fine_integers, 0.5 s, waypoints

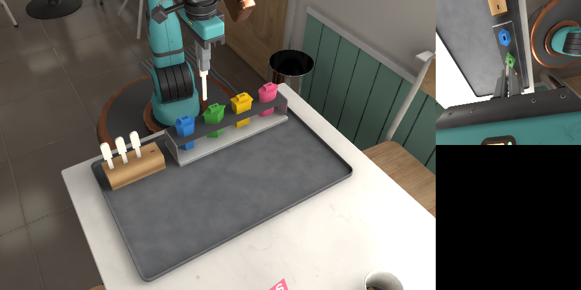R 465 -117 255, 0 -1 -100, -100 10 0, 4. Camera 1082 -497 770, -56 38 -73, 57 82 -2
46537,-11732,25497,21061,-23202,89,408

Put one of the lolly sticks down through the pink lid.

48235,7096,23997,21142,-23244,-14,0
